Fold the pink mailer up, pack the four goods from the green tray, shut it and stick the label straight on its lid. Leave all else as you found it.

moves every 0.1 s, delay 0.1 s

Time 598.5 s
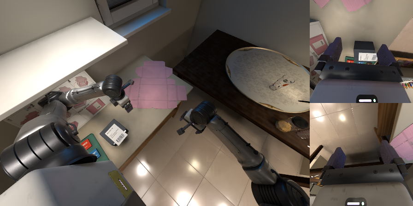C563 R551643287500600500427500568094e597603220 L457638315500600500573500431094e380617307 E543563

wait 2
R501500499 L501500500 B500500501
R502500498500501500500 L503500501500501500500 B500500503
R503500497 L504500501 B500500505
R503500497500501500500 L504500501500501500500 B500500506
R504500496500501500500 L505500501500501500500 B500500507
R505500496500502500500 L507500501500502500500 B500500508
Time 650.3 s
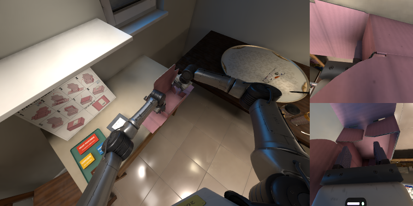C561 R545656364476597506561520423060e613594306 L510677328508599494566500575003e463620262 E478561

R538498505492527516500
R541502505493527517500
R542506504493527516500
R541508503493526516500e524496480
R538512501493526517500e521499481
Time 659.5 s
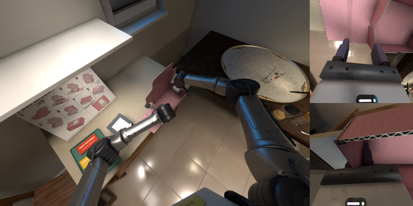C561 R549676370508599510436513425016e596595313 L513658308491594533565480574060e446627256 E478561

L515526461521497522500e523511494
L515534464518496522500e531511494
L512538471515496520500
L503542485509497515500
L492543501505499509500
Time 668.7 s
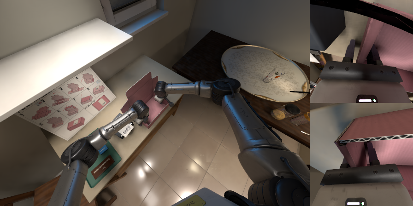C561 R516675349509599510437513424032e581597316 L479675306492599489561514578032e425622254 E478561

R500452503493501507500 L498453501508503494500
R501455502493498505500 L497455499506503495538
R508469505494488504500 L488467486503513497500
R515483509496477505512 L477479473500525499500
R517492511497471505500 L469487465499531500500e459485479
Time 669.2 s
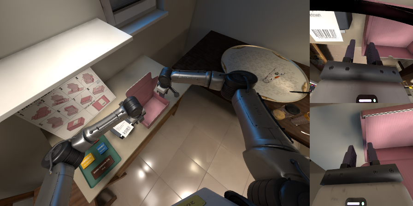C561 R518655351499600498445498416032e589588317 L475654302500600500573500568032e414616251 E478561

R514495509498469506500 L466490463499532500500
R511497508499470507500 L462494463499532500500
R510500506499470507500 L459498465499533500500
R508501504499470507500 L453502471499533500500
R506502504500470508500e506499498 L447503479500532500500
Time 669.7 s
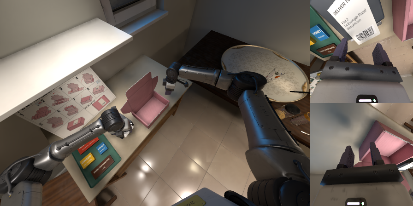C561 R525653356489599492498491400044e595587315 L456650283500600500599500515070e392608237 E478561

R506502504500470508500e505500498 L443504489500531500500
R508501505500470507500 L441505495499532500500
R508501504500470507500 L439506499499532501500
R507501503500470508500 L438506500500531501500
R507501503500470508500 L439507497500530500500
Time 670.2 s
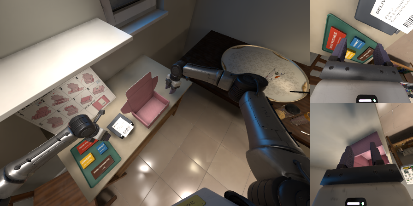C561 R529653358482597483552495415044e597588314 L425652279500600499591500458070e376599217 E478561

R507501503500472507500 L443510492500526500500e486484470
R504501502500482505500 L450516483500519500500
L458520476500511500500
R501500500 L476515481500505500500
L492506492
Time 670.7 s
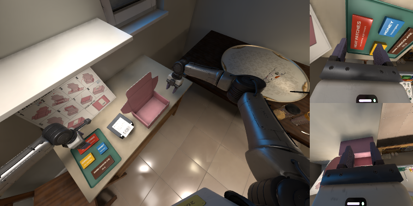C561 R531654359480595477577501436044e597590314 L398660271500600499571499429070e369593200 E478561

hold
hold
hold
hold
R499500500
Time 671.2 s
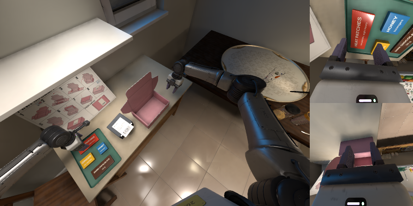C561 R531654359480595477576501435044e597590314 L397660271500600499570500429070e369592198 E478561

hold
hold
hold
L500520500
L500537500
L501537499
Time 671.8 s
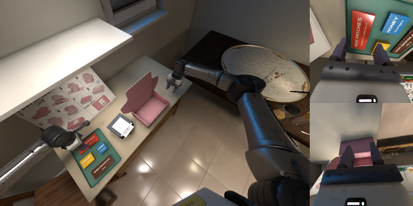C561 R531654359480595477576501435044e597590314 L397663271500600500570500429070e369594198 E478561

L501524500
L500515500
L499510500500500501496
L500507500
L500504500
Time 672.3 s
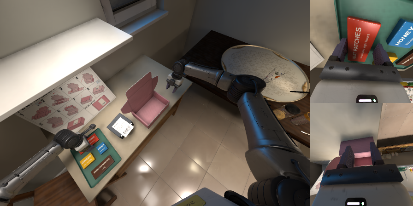C561 R531654359480595477576501435044e597590314 L397676271499600499570500429070e371599200 E478561

L500502500
L500501500500500499496
hold
L500500500500500500496
hold
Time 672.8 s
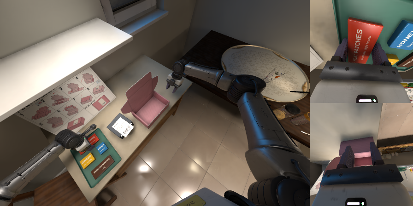C561 R531654359480595477576501435044e597590314 L397677271500600499570500429063e372600200 E478561

L500500500500500500496
hold
L500500500500500500496
L501496500
L507475502
